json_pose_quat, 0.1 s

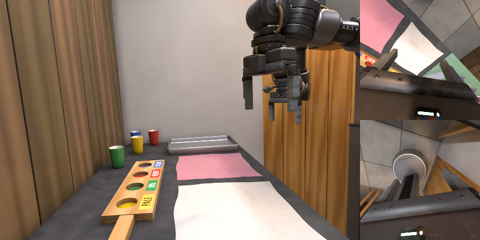R 237 -211 129, 0 0 -100, 0 -100 0, 110. L 629 32 226, 0 0 -100, 0 100 0, 110. Base. Camera 1047 378 266, -46 -88 -12, -88 47 -7
{"right": {"position": [0.237, -0.211, 0.129], "rotation": [0.000, -1.000, 0.000, 0.000], "gripper": 0.110}, "left": {"position": [0.629, 0.032, 0.226], "rotation": [0.001, 0.000, -1.000, 0.000], "gripper": 0.110}, "base": [0.000, 0.000, 0.000]}

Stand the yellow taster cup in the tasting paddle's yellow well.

{"right": {"position": [0.236, -0.211, 0.129]}, "left": {"position": [0.628, 0.033, 0.227]}, "base": [0.000, 0.000, 0.104]}
